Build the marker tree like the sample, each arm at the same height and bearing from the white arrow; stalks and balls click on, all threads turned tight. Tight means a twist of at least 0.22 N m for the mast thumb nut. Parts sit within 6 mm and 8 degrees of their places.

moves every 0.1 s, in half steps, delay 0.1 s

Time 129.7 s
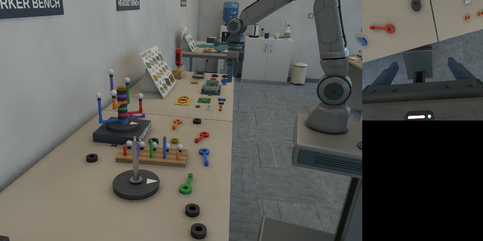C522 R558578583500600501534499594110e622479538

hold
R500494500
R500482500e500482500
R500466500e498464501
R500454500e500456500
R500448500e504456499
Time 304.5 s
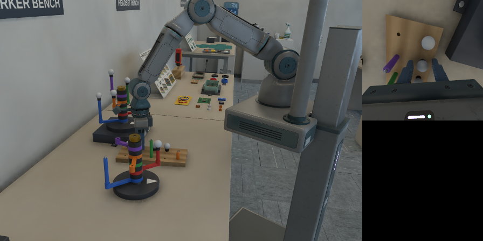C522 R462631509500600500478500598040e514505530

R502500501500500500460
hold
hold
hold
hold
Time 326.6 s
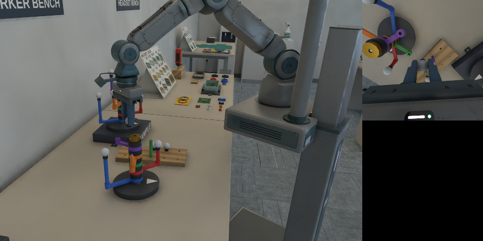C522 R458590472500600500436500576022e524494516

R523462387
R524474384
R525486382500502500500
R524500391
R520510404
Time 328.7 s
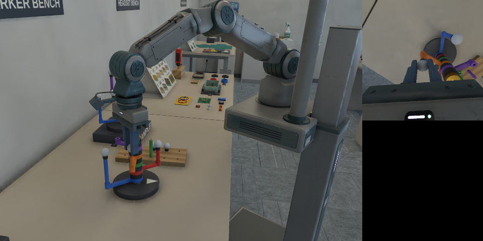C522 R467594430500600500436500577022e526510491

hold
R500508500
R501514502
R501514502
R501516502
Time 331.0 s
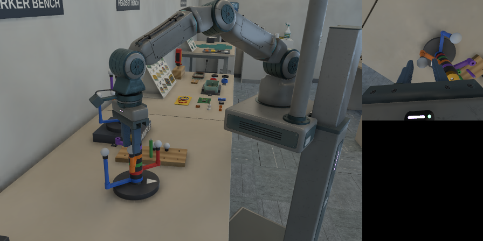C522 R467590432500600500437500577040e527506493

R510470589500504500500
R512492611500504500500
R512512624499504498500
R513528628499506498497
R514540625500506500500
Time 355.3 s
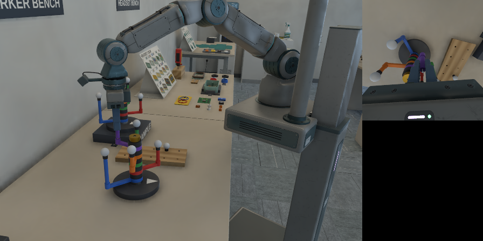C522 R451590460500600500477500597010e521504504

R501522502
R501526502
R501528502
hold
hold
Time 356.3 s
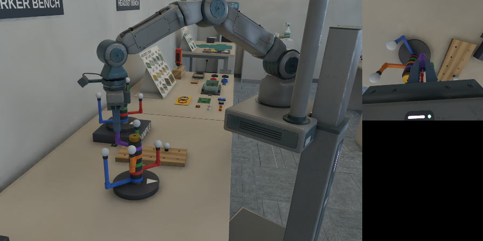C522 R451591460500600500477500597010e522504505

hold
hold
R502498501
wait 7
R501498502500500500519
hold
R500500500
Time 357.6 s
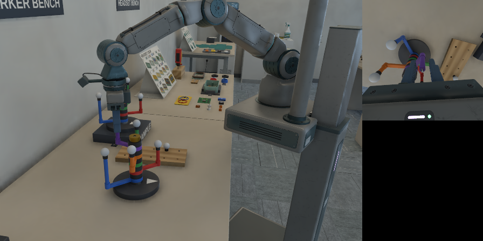C522 R451591460500600500477500597029e521504505

hold
hold
hold
R502482501
R502462501
R503440503
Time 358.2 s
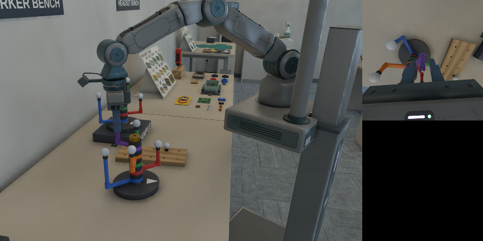C522 R451588460500600500477500597029e522502505

R507430508500500500503
R518438524
R532460543
R546494563499498498500
R556526577499498498503
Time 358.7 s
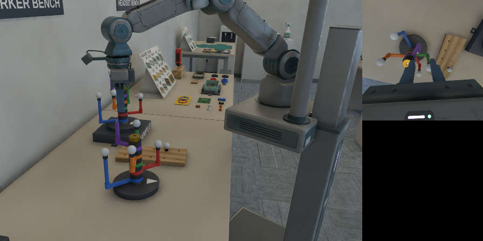C522 R456574467499600500477500597032e529489512

R562548582500498500500
R564558581
R561566580502498499500
R559572578501498498504
R556578575
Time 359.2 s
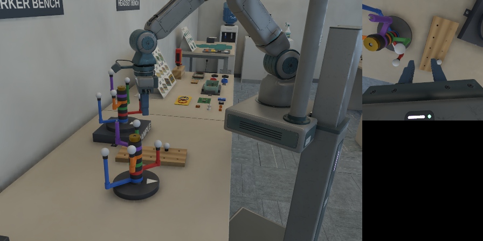C522 R471587486500600500475500597035e535480521

R552580570500498500500
R548582563
R541584554
R530578539
R519566523500500500503
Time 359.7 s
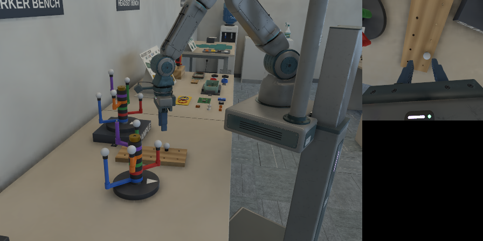C522 R484610504500600500473500596039e533481527

R510548512
R504530505
R500514500
R500504500
hold
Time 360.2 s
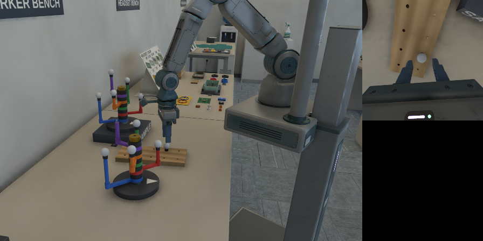C522 R487622508500600500473500596042e527487526

hold
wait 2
R500508500
R500518500
R499530498
R499536498
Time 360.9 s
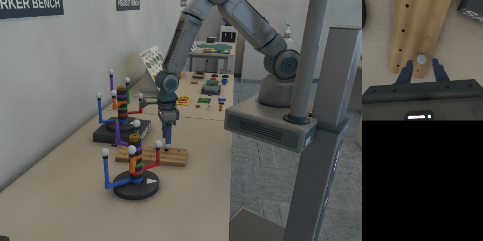C522 R487624508500600500474500596042e525490525

R499532498
R500522500
R500510500
hold
R500500500
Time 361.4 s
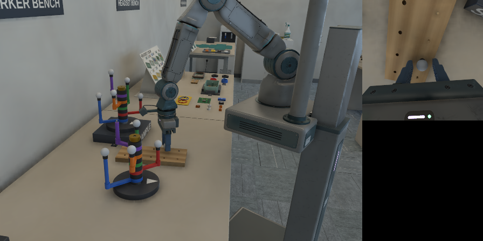C522 R487631507500600500473500596042e522493524

R500500500500500500460
R500500500502500499460
R500500500500500500469
hold
R501500502500500500500
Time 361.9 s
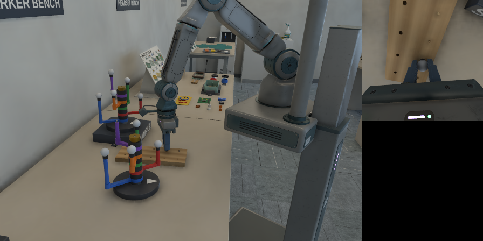C522 R486631507500600500474500596021e522493524

hold
hold
R500496500
R500490500
R502482499
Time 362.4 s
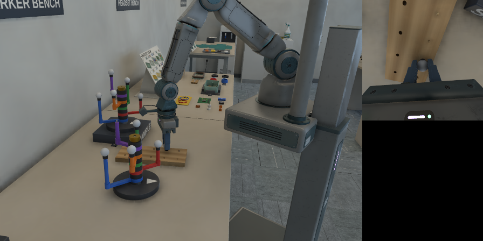C522 R486630507500600500473500596021e523493524

R502472499
R500458500
R499444498
R493428490
R484414480
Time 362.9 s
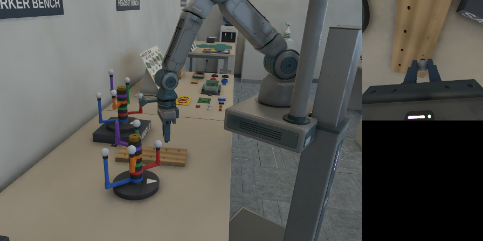C522 R486617506500600500473500596021e530484526

R472406462
R459406447
R449412434500502500500
R444418425
R439422420500502500500
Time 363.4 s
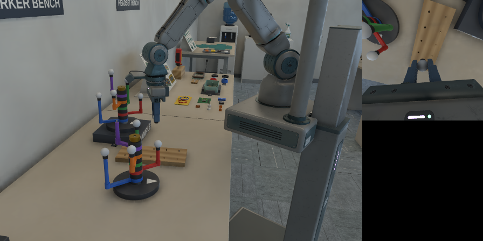C522 R475592491500600500474500597021e536479523

R436428417500502500500
R435436415
R434444413500502500500
R438458416
R442472423
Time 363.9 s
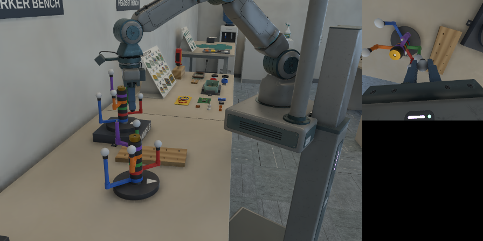C522 R458575468501600501476500597021e529490511

R456488444499502502500
R473500464
R487504485
R494506495
hold
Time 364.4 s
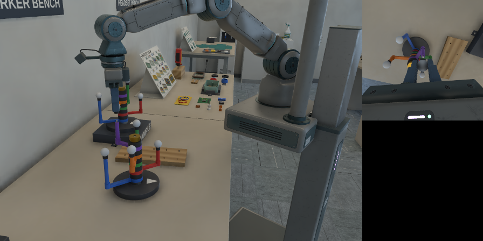C522 R451574460500600500477500597021e524499505

hold
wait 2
R501506502
R502514501
R502522501
R501524502
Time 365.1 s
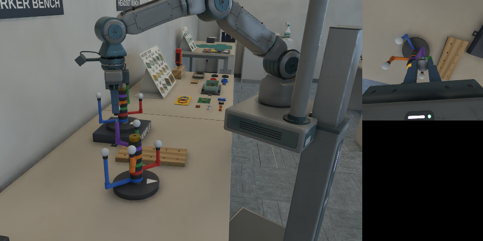C522 R451576460500600500477500597021e524499505

R501520502
R500514500
R502508499
hold
hold
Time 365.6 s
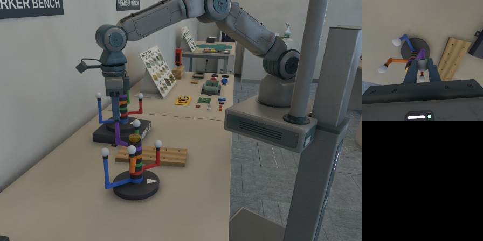C522 R451581460500600500477500597021e523501505

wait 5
R502506501
R502512501
R502514501
R502514501
hold
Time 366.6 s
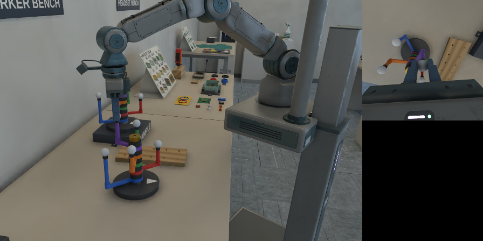C522 R451582460499600500477500597021e523501505

hold
R502510501
R502504501
R502500499
R502496499
hold
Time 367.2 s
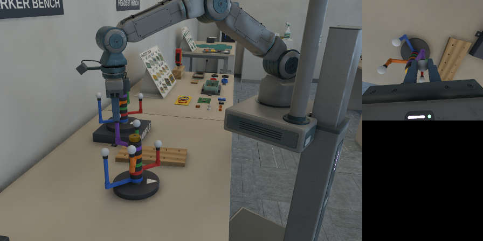C522 R451582460500600500477500597021e523501505

hold
R502494501500500500519
hold
hold
hold
R500502500
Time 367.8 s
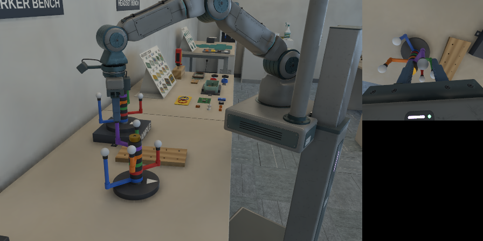C522 R451581460500600500477500597040e523500505

hold
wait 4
R499500502
hold
hold
hold
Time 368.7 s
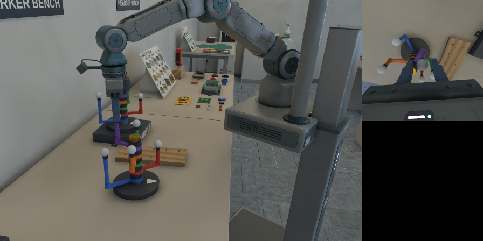C522 R451581460500600500477500597040e523501505

R502486499
R506470498
R524452495
R545444489500500500506
R574446482
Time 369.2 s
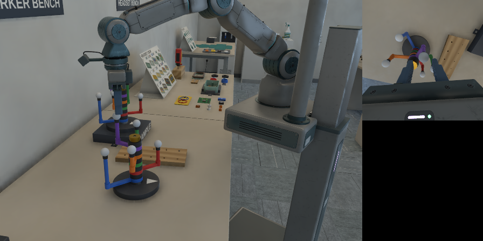C522 R456572459500600500477500597046e528494506

R596452478500500500504
R609458474
R615464472499500498505
R617466471
R615466472502500499503
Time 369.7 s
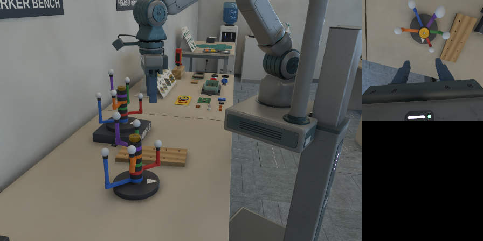C522 R482562452500600500477500597055e543478508

R607468474
R593472476
R566480484499500498500
R541488490
R517494495
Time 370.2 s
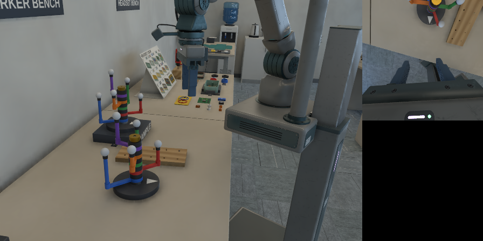C522 R507555446500600500477500597058e560467510

R506498498
hold
hold
hold
hold
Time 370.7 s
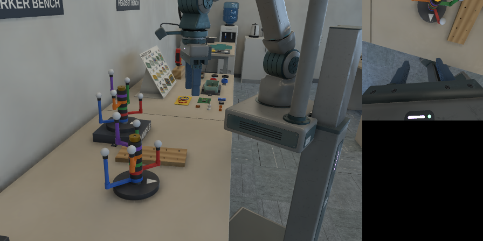C522 R507554446500600500477500597058e560467510

hold
hold
hold
hold
hold
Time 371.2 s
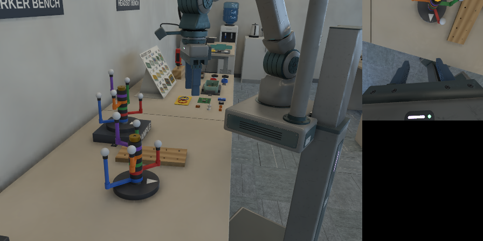C522 R507554446500600500477500597058e560467510

done
